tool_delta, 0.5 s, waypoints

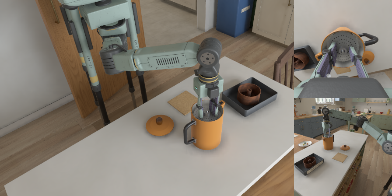R 137 695 693, 0 100 0, -96 0 -29, 36. Base. Camera 854, -8 66 75, 99 12 0

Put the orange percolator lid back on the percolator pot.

R490511468500500500510 B500500500
